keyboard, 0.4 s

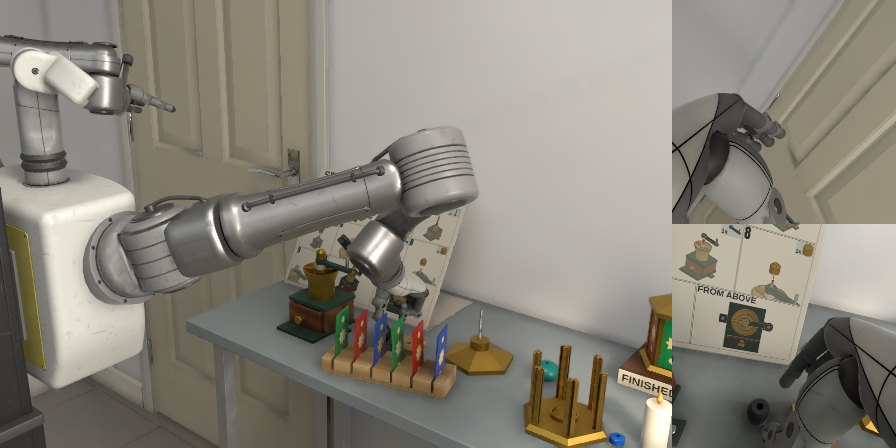R 107 638 1343, -19 95 27, 83 1 56, 24, tips 14 23 134, 17 79 135, 7 47 80, -11 43 71. L -427 284 1784, 64 33 70, 73 2 -68, 104, tips 9 10 133, 25 -112 135, 7 -113 135, -11 -113 131. Base. Camera 690, 0 31 95, 100 0 0

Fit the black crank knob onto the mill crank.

R> a8 f25 w12
